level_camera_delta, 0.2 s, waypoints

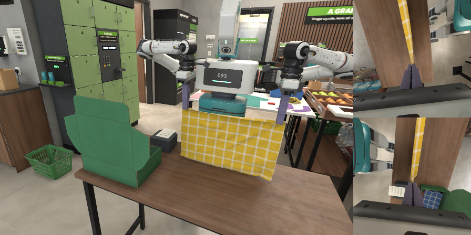R 48 274 844, 0 100 0, -40 0 -92, 2. L 408 274 687, 0 100 0, 41 0 91, 3. Base. Camera 558, 1 36 93, 100 -2 0

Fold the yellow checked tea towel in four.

R495510490500500500499 L497511490499499499502 B500500500
